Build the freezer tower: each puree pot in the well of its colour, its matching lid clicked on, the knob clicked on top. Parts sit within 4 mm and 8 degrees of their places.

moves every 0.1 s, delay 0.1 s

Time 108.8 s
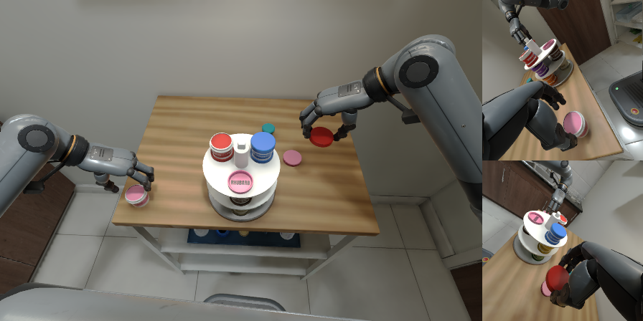C555 R548600337499600502403499523047t516515624i527579625m506578624r487542557e612589260 L435628316501600500401501484062t517492624i527414625m506414625r487460567e388588231 E505555

R452475506500487501500
R450478504500487501500
R449481501501487500500
R448485498501488501500
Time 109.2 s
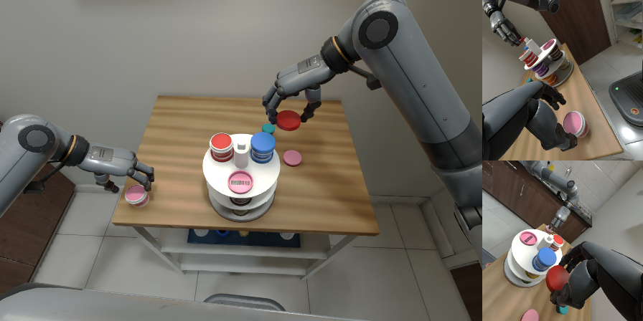C555 R527590339499600501400499503047t516515624i527579625m506578624r486543557e602584278 L435628316501600500401501484062t517492624i527414625m506414625r487460567e388588231 E505555

R447489494500487501500
R448494491500487501500
R451501487500487500500
R457507484500488500500
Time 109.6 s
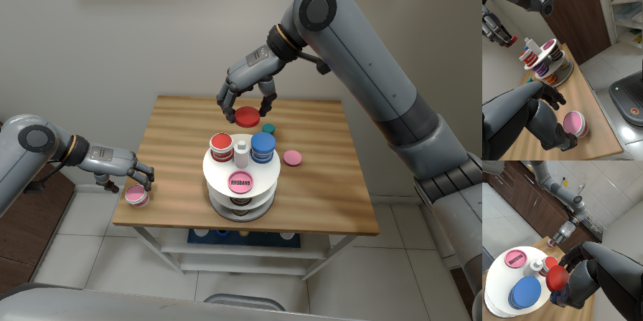C555 R504587336499600501401499483047t516515624i527579625m506578624r486543557e588580290 L435628316501600500401501484062t517492624i527414625m506414625r487460567e388588231 E505555

R470508485500491501500
R483506489501494501500
R494503495
R499501498500499501500
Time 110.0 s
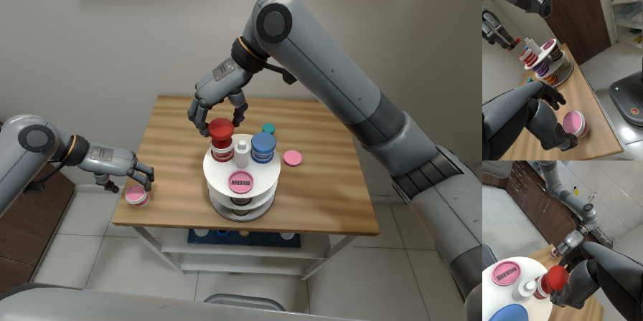C555 R492590331499600502404499471047t516515624i527579625m506578624r486543557e580580293 L435628316501600500401501484062t517492624i527414625m506414625r487460567e388588231 E505555

hold
hold
R500508500501500500500t504535491i499482497m500483495 L500509500
R501516499502500501500t504538489i498480496m500481494 L500517500
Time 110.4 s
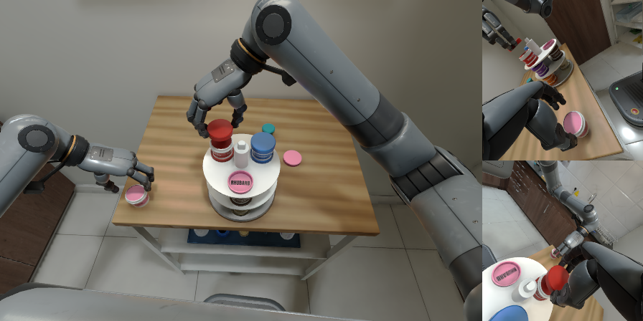C555 R492590331498600502404499470047t516515624i527579625m506578624r486543557e579581293 L435629316501600500401501484062t517492624i527414625m506414625r487460567e388588231 E505555

R502518499 L500521500
R501516500 L500521500
R500515500t504537489 L500516500
R500515500t505538488 L500510500t500497500i500501500m500503500
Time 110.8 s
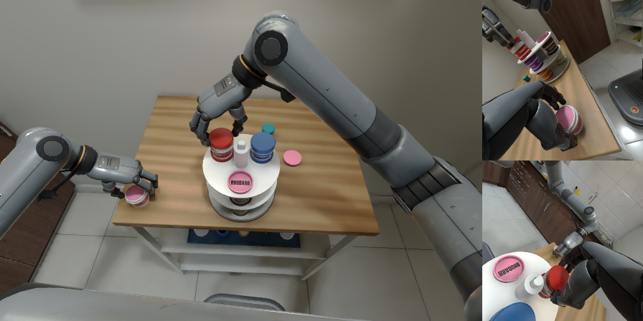C555 R492597330497600503404498470047t516515624i527579625m506578624r486543557e581584290 L435638316501600499401501484062t517492624i527414625m506414625r487460567e389590230 E505555

R500514500t505540488i498479496m500480494 L500506500t500492500i499507500m500509500
R501514500 Lt500488500i499510500m500512500
R501514501 Lt500489500i499511500m500512500
Lt500490500i499512500m500506500
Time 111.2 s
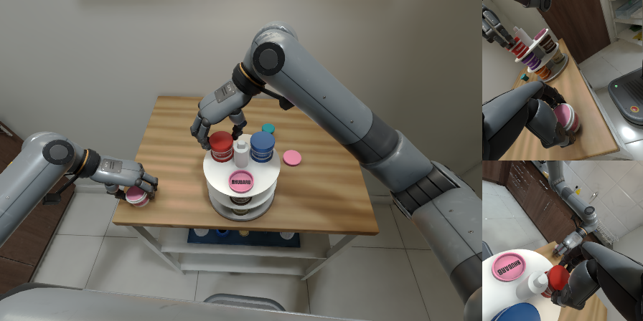C555 R492600331496600504405498470047t515515623i526579625m506578624r486543557e581586290 L435640316501600500401501484045t517484624i526421625m506423625r487460567e390591231 E505555

R501512501499500499500 Lt500496499i500503499m500503498
Lt501480496i499509498m500510497r500500497
L500501501t503465490i499515496m500516494
Lt504462488i499518496m500518494r500500497
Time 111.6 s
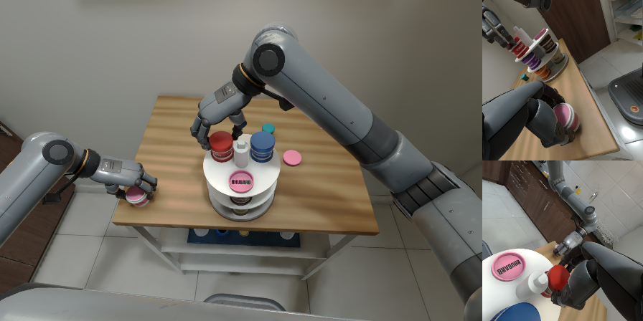C555 R492600331496600504405498470047t515515623i526579625m506578624r486543557e581586290 L435640316501600500401501484041t517482623i526424625m506425624r487460565e390591231 E505555

L500501502t504461487i498521495m500521493r500500497
Lm500522493r500500497
L500501502r500500497
Lr500500497
hold
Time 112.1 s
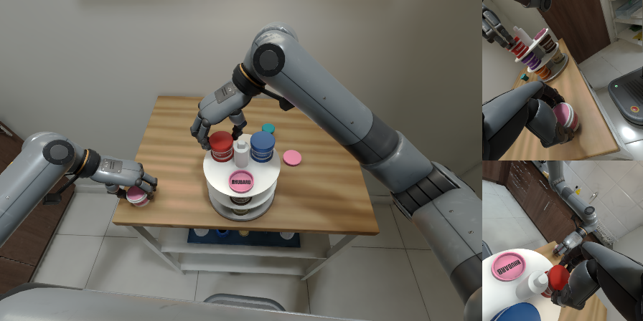C555 R492600331496600504405497470047t515515623i526579625m506578624r486543557e581586290 L435640316501600500401501484039t516481623i526424625m506426625r487460561e390591231 E505555

Lt505461486r500499497
R501508501t503522496i499490499m500490498 L500494502t505464488i498520495m500520493
R501500501t499500500i500499500m500499500 L500480502t504466489i498519495
R500497501t500499500i500501500m500501500 L504467501500504500500t504467490i499518496m500519494r500499499
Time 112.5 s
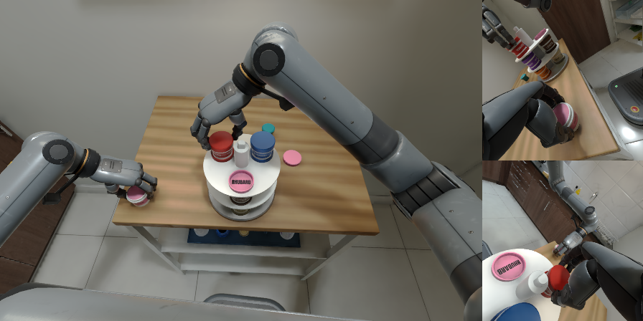C555 R492600331496600504405498470047t515515623i526579625m506578624r486543557e581586290 L435639316501600500401501484039t516481623i526424625m506425625r487459558e390591231 E505555

R500498500t500499500i500501500m500501500 L511460499500510500500t504468490m500518494
R500496500t500499500i500502500m500502500 L518460498500515500500t504469491i499517496r500499499
R501494500t500499500i500503500m500502500 L522465497500517500500
R502487500t501492500i501509500m500509500r500499504 L525471498500518500500t503470491
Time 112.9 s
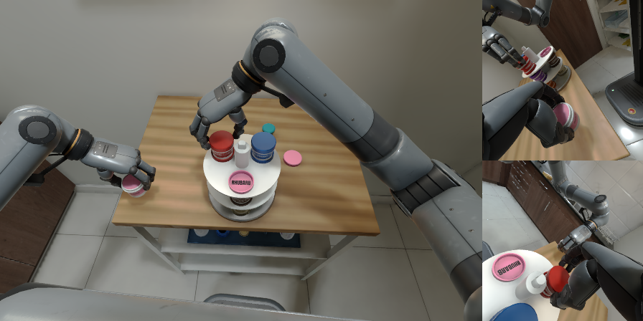C555 R492599330497600503404498470052t515512623i527581625m506580624r486543557e581585290 L440623316501600500400501497040t517481623i526424625m506425625r487458557e387587236 E505555

R505476502t502493500i501507500m500507500r500498506 L527475498500518500500m500517494
R515473509500502500500t502496500i500503500m500504500r500497507 L530476497500518500500i499516497
R530478518499503500500r500499505 L534478497499517500500
R542489524499504500500i500498500r500500504 L538479497499517500500e511501541
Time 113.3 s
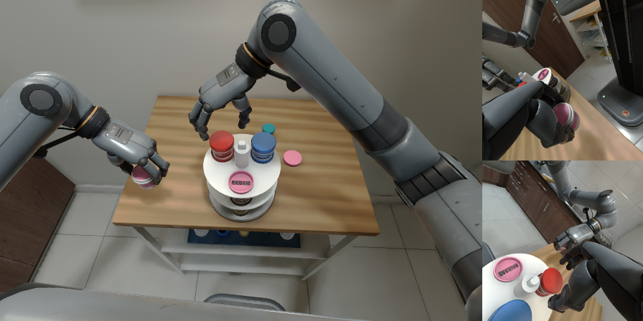C555 R495590332497600504404498472065t516505623i527588625m506587624r487541562e582581292 L451611315500600500403500524040t517481623i526424625m506426625r486457556e387585250 E505555

R546501527499505499500t500501500 L542481497500518500500
R546514525499504499500r500500502 L545483497500517499500
R543524522499503500500 L547485497500516499500
R539531518500503500500 L549488496500514499500
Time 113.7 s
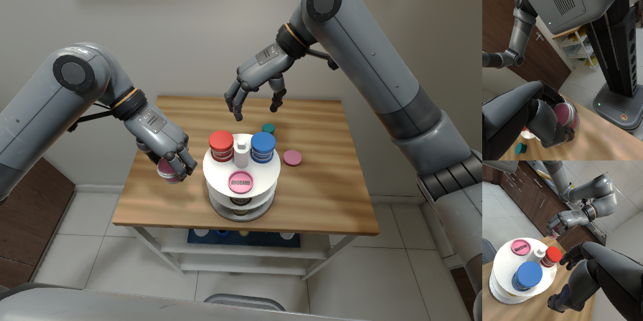C555 R514590343498600502403498478063t517506623i527587625m506586624r487540566e589579289 L469602313500600500413500549040t517481623i526424625m506426625r486457556e393585269 E505555

R536537515500503499500 L550491496500512500500
R533541511500503499500 L550494495500510500500
R530545507 L548496495500508499500
R527546503500501499500 L539497495500505498500
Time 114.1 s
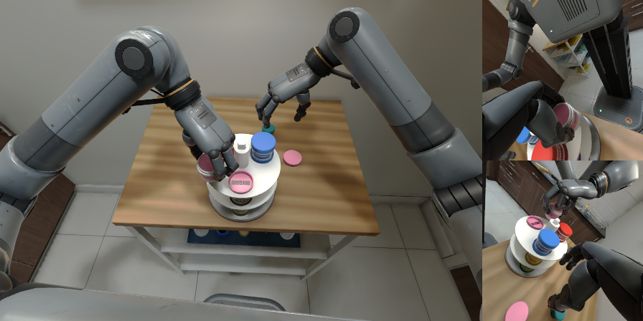C555 R530606350498600502402498482063t517506623i527587625m506586624r487540566e595583283 L491599312499600499424500565040t517481623i526424625m506426625r486457556e407585287 E505555

R523544499 L526499496
R517536497 L513500497
R511525497 L504500498
R506513498
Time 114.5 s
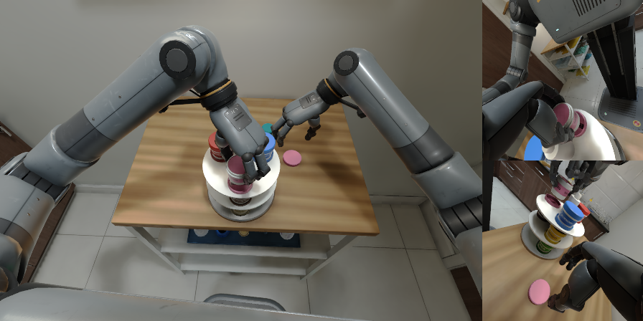C555 R540624350498600501401499483063t517506623i527587625m506586624r487540566e598589277 L503598310500600499427501568040t517481623i526424625m506426625r486457556e416586293 E505555

R502505499500501500500
hold
hold
hold
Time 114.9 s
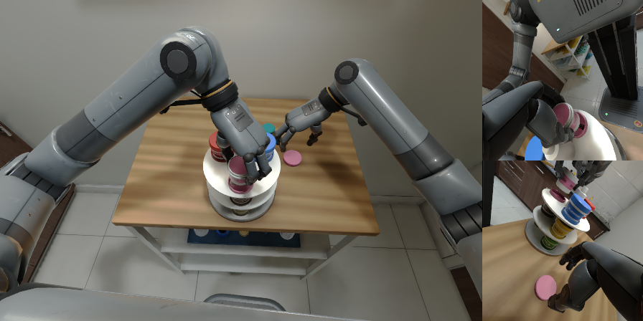C555 R542628350498600501401499484063t517506623i527587625m506586624r487540566e599590275 L503598310501600499427501568040t517481623i526424625m506426625r486457556e416586293 E505555

L500499500
R500507500 L500502500
R500521500 L500508500
R500530500 L500512500499500500500
R500531500 L499513500
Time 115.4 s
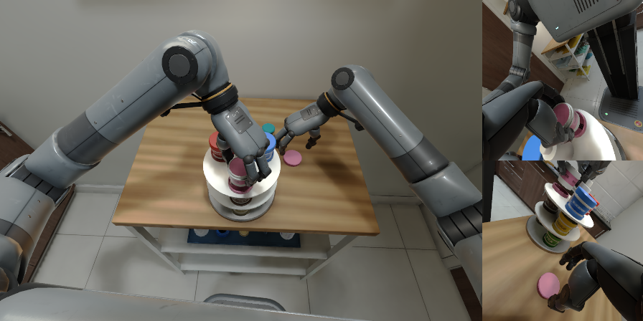C555 R542634350499600501401499484063t517506623i527587625m506586624r487540566e598591275 L503600310501600499427501568040t517481623i526424625m506426625r486457556e416586293 E505555

R500524500 L499512500
R500515500 L499509500
R500507500t500506500i499495500m500495500 L499505500t501485497i499508499m500509498
R500504499t500512500i499489500m500489500 Lt500501500i500501500m500501500
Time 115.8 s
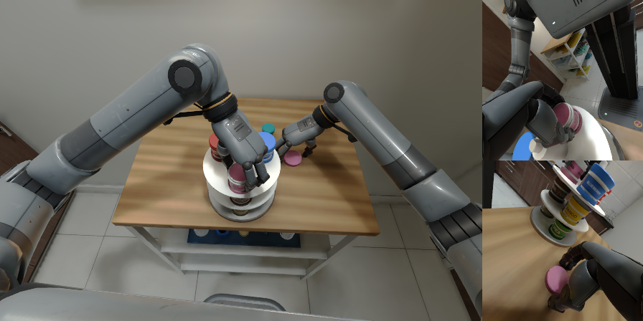C555 R542643350498600501401499483063t517506623i527587625m506586624r487540566e596594274 L503605310501600498427502568040t517481623i526424625m506426625r486457556e415588291 E505555

Rt500513500i499488500m500489500 L500500500i500499500m500499500
Rt501505500i500499500m500499500 Lt500501500i500498500m500498500
Rt502516498i500496499m500497499r500500498 Lt500501500i500497500m500498500
Rt503528495i499490498m500491497r500500497 Lt500502500i500497500m500497500
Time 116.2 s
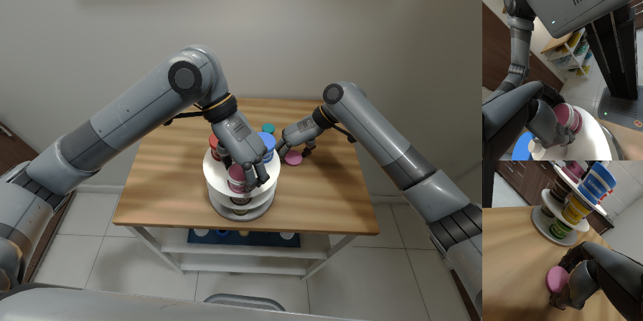C555 R542643350499600502401499484051t516511624i526579625m506579625r487540566e596594274 L503605310501600499427502568045t517484623i526422625m506424625r486457556e415588291 E505555

Rt503531494i499486498m500487497 Lt500508500i501492500m500492500r500501504
Rt503531493i499483497m500485496r500500497 Lt500509500i501492500m500491500r500502506
Rr500500497 Lt500507500i501495500r500502508
Rt503531493 L500499499t500503500
